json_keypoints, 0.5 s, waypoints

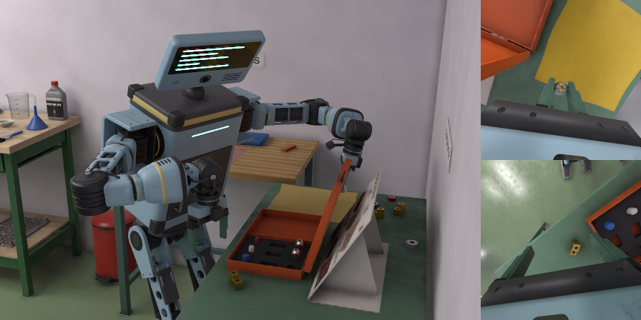R 378 -258 1007, -1 0 -100, 0 100 0, 110. L 399 392 1005, -19 -16 -97, -59 81 -1, 24. Base. Camera 1430 -1284 1739, -64 70 -32, 74 67 0
{"right": {"points": [378.4, -257.9, 1127.5, 377.8, -322.6, 1007.3, 377.8, -192.6, 1007.6]}, "left": {"points": [422.6, 411.1, 1121.2, 386.3, 410.2, 1004.7, 412.2, 374.6, 1005.3]}, "base": [0.0, 0.0, 0.000]}

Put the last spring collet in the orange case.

{"right": {"points": [378.5, -257.8, 1127.1, 377.9, -322.6, 1006.9, 377.8, -192.6, 1007.2]}, "left": {"points": [368.2, 308.7, 1136.1, 356.1, 329.1, 1017.1, 348.2, 294.0, 1017.4]}, "base": [-0.1, -0.1, 0.000]}
